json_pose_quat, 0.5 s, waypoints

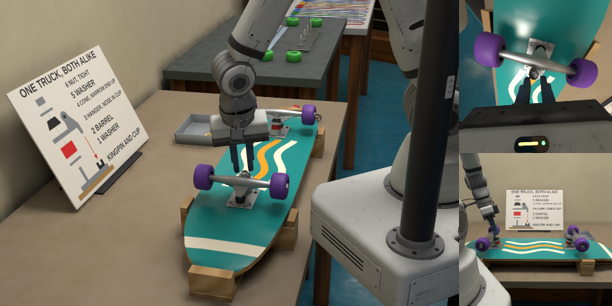R 302 275 965, 20 -16 -97, 37 93 -8, 18. Base. Camera -651 718 1489, 83 -36 -43, -41 -91 -3
{"arm": {"position": [0.302, 0.275, 0.965], "rotation": [0.113, 0.180, 0.975, -0.063], "gripper": 0.018}, "base": [0.000, 0.000, 0.000]}

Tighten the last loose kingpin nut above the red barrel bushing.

{"arm": {"position": [0.303, 0.279, 0.957], "rotation": [0.083, -0.171, 0.977, -0.097], "gripper": 0.010}}
